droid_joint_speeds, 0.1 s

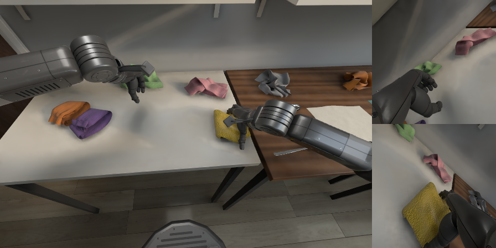R joints 60 59 -57 126 -140 80 -120, 480 -229 3, 0 0 -100, 100 0 0, 96, tips 15 -33 109, 21 127 110, 4 129 110, -13 128 108, -29 119 90. L joints 108 40 -94 104 62 -68 61, 583 117 113, 5 -1 -100, -98 18 -5, 36, tips 15 -22 125, 21 -72 126, 4 -72 125, -12 -73 121, -27 -75 109. Torso joints 175. Base. Head -5 42. Camera 162 -8 469, 61 -6 -79, -9 -100 1

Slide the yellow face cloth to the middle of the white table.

[0.03, -0.03, 0.00, -0.06, 0.02, 0.00, -0.04, 0.00, 0.000, 0.019, 0.017, -0.001, -0.038, 0.021, -0.001, -0.023, 0.024, 0.000, -0.028, 0.025, 0.000, 0.000, 0.000, 0.00, 0.00, 0.00, 0.00, 0.00, 0.00, 0.00, 0.63, 0.000, 0.000, 0.000, 0.000, 0.000, 0.000, 0.000, 0.000, 0.000, 0.000, 0.000, 0.000, 0.000, 0.000, 0.000, 0.000, 0.000, 0.000, 0.00, 0.00, 0.00]
